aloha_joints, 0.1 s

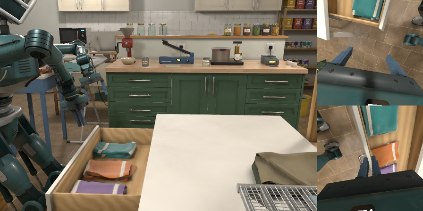R joints 108 21 -128 124 -111 61 18, 379 -92 864, 28 -5 -96, 96 0 28, 11. L joints 88 66 -99 137 65 -72 -16, 376 210 918, 33 -9 -94, -94 1 -34, 99. Torso joints 382. Base. Camera 794 -1320 1312, -5 96 -28, 100 5 0
[1.542, 1.159, -1.726, 2.392, 1.126, -1.264, -0.287, 0.90, 1.887, 0.372, -2.238, 2.164, -1.934, 1.066, 0.310, 0.10, 0.382, 0.000, 0.000, 0.000]

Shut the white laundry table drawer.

[1.542, 1.159, -1.726, 2.392, 1.126, -1.264, -0.287, 0.90, 1.879, 0.358, -2.246, 2.203, -2.003, 1.095, 0.388, 0.00, 0.382, 0.000, 0.000, 0.000]
